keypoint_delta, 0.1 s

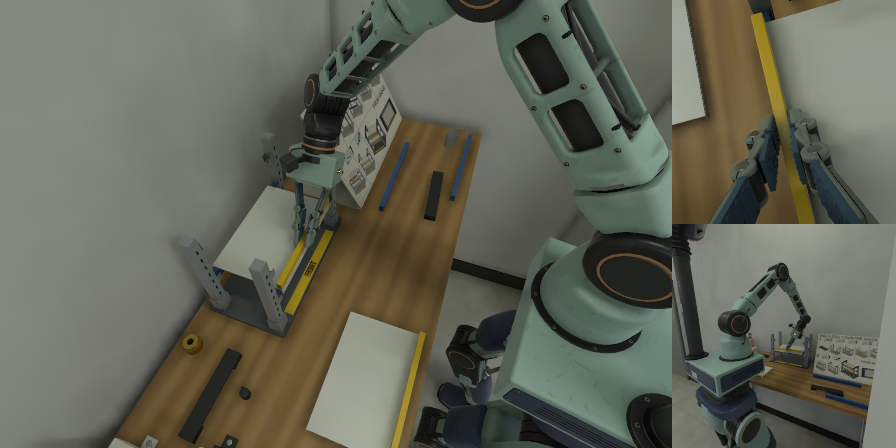R -81 619 460, -20 87 -45, -93 -2 37, 11. Base. Camera 1564, -2 79 62, 100 3 0

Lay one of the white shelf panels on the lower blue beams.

R500500500515500494485500506 B500500500
